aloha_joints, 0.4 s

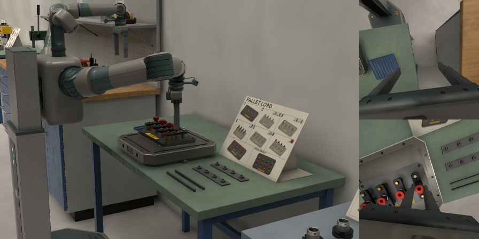R joints 123 63 -122 125 -80 80 85, 475 -346 153, 0 0 -100, -47 -88 0, 29. L joints -22 132 29 89 128 -91 18, 541 468 394, 0 0 -100, 0 100 0, 128. Torso joints 625. Base. Camera -513 -2217 703, 46 86 -24, 88 -47 0
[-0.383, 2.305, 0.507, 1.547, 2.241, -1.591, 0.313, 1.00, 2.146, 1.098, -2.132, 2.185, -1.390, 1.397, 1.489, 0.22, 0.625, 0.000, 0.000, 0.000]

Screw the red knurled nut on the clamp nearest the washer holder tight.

[-0.383, 2.305, 0.507, 1.545, 2.242, -1.592, 0.312, 1.00, 2.186, 1.084, -2.182, 2.185, -1.377, 1.373, 2.475, 0.00, 0.624, 0.000, 0.000, 0.000]
